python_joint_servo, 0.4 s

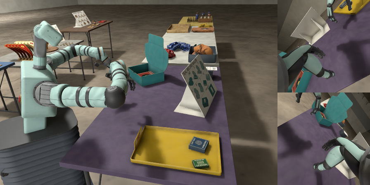R joints 86 69 -59 120 93 -77 63, 523 -122 152, 0 0 -100, 83 56 0, 57, tips 12 5 104, 18 74 105, 4 74 105. L joints 92 66 -64 118 93 -75 62, 528 99 153, 1 0 -100, -81 59 0, 57, tips 13 -5 104, 17 -74 105, 4 -74 105. Torso joints 153. Base. Camera 82 -1219 698, 38 82 -43, 89 -44 -6
right.servo_j([1.507, 1.199, -1.023, 2.091, 1.630, -1.353, 1.095])
right.gripper.move(0.057)
right.move_thumb(0.012, 0.005, 0.104)
right.move_index(0.018, 0.074, 0.105)
right.move_middle(0.004, 0.074, 0.105)
left.servo_j([1.599, 1.153, -1.120, 2.052, 1.621, -1.301, 1.084])
left.gripper.move(0.057)
left.move_thumb(0.013, -0.005, 0.104)
left.move_index(0.017, -0.074, 0.105)
left.move_middle(0.004, -0.074, 0.105)
torso.move(0.153)
base.move(0.000, 0.000, 0.000)

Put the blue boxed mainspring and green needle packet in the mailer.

right.servo_j([1.507, 1.198, -1.023, 2.090, 1.630, -1.353, 1.095])
right.move_thumb(0.012, 0.004, 0.104)
left.servo_j([1.598, 1.152, -1.120, 2.051, 1.622, -1.301, 1.082])
left.move_thumb(0.013, -0.004, 0.104)
left.move_index(0.018, -0.073, 0.105)
base.move(-0.081, -0.102, 0.001)
